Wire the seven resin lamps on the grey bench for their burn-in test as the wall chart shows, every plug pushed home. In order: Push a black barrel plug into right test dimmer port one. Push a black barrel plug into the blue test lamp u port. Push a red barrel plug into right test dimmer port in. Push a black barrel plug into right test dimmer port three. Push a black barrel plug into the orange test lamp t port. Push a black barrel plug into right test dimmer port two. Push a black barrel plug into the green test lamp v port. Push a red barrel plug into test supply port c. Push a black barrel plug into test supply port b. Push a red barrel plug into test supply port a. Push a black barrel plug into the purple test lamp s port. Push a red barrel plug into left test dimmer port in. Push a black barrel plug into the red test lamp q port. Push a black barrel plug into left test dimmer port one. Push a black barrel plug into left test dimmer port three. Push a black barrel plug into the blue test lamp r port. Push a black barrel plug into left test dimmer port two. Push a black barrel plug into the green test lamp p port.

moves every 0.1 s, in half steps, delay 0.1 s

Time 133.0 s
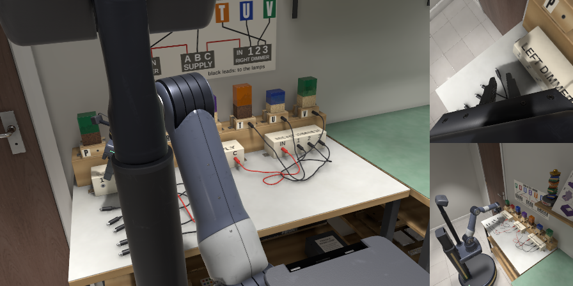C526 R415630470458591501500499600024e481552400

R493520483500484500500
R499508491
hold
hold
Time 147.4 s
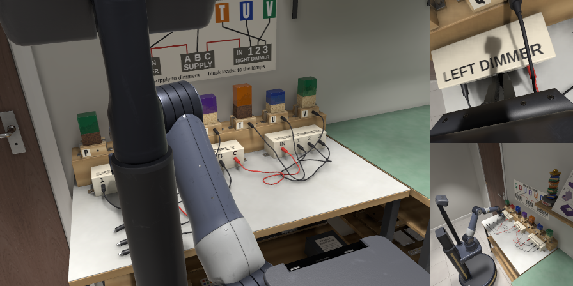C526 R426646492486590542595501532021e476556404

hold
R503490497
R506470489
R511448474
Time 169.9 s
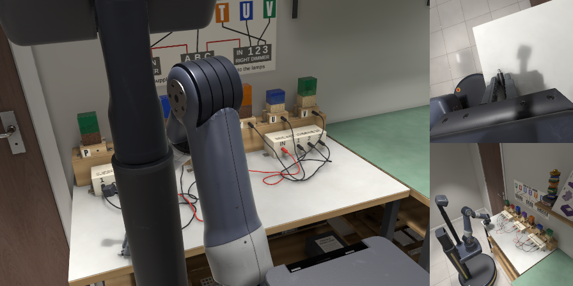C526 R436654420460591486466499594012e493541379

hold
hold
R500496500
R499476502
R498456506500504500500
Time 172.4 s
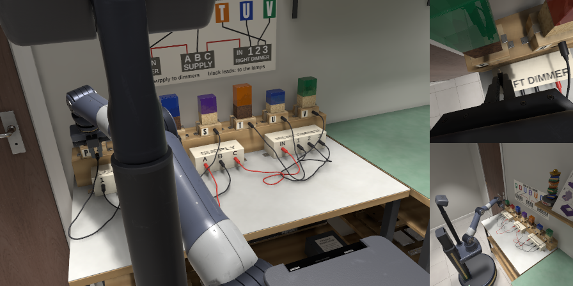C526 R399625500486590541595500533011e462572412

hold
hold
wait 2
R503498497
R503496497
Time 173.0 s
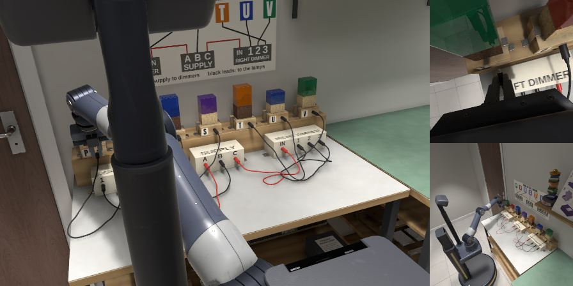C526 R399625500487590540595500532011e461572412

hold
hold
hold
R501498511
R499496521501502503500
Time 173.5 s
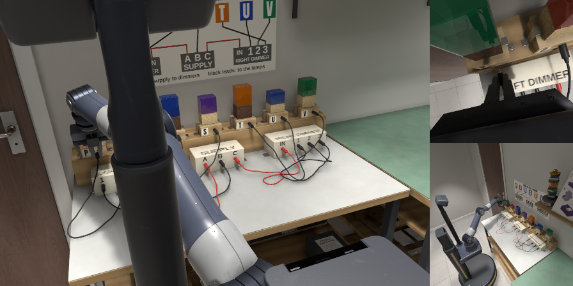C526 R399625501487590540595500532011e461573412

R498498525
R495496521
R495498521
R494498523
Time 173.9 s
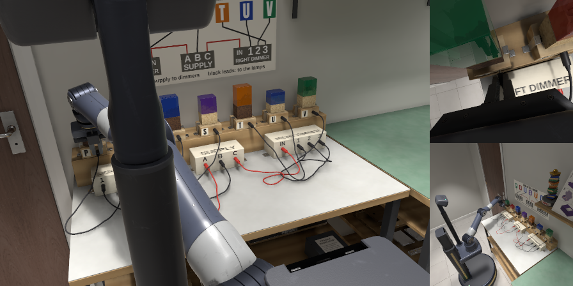C526 R398624505487591540595500532011e459579416

R495498521
R498498512
R501498504
R503498497
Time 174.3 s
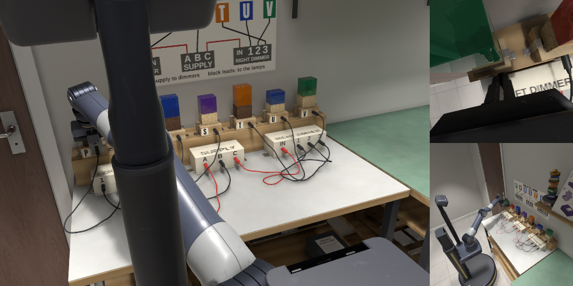C526 R398625506487591540595500532011e458581417

hold
hold
hold
R503498497500500500513
hold
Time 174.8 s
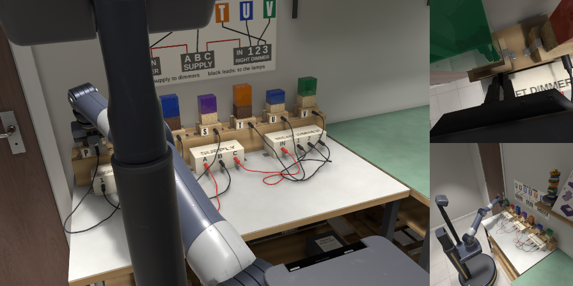C526 R398625506486590541595500532011e459578416

hold
R503496499
R504488493
R508472484
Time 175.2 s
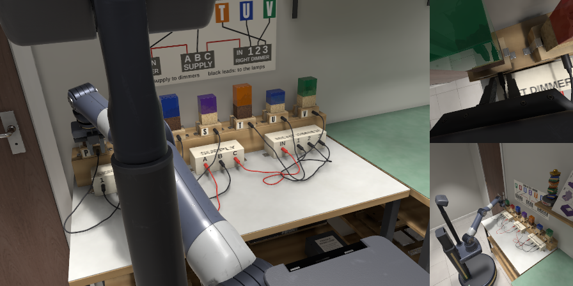C526 R398624505486590541595500532024e460578416

R519462464
R532468443
R543474424
R550484414
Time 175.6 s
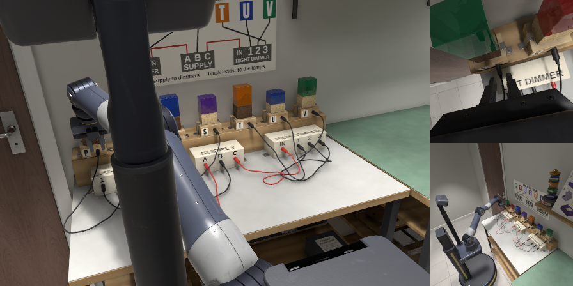C526 R403618496486590541595500532024e467562405

R554490410
R553494412
R554494410
R554492409
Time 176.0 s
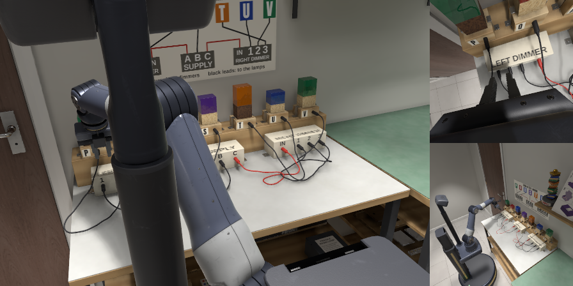C526 R413616477486590541595500532024e479548389

R552492410
R554492410
R552494414
R551494412
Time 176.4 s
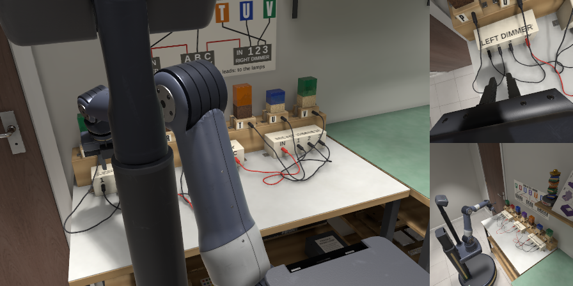C526 R425615458486590541595501532024e492540374

R549492417
R544492426
R533496446
R523498463
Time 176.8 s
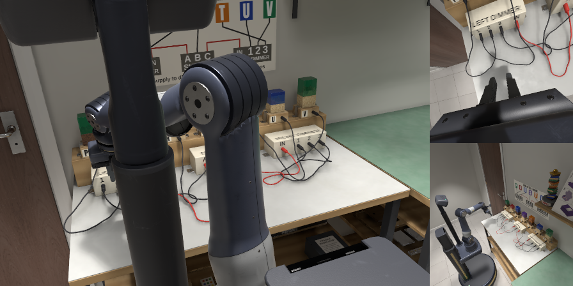C526 R434614441486590541595501532024e503537362

R513498479
hold
hold
hold
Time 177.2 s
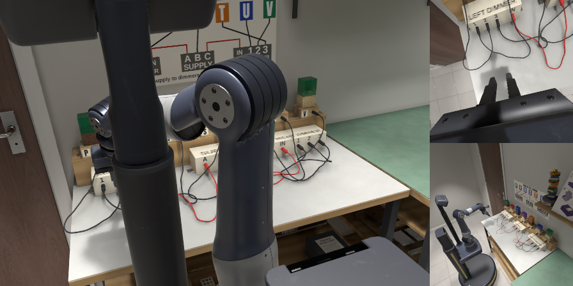C526 R437614437486590541595500532024e505537360

hold
hold
hold
hold
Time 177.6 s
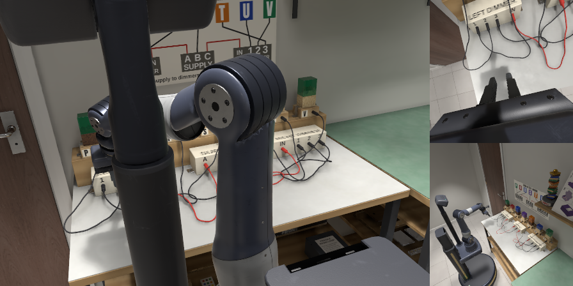C526 R437614437486590541595500532024e505537360

hold
hold
hold
hold
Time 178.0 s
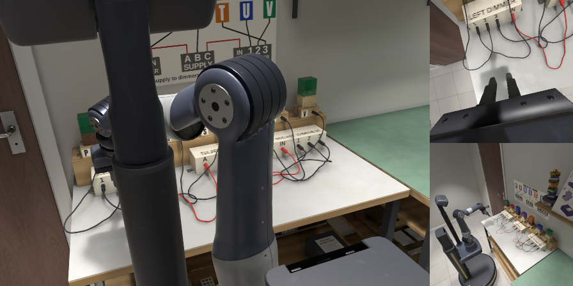C526 R437614437486590541595500532024e505537360

done
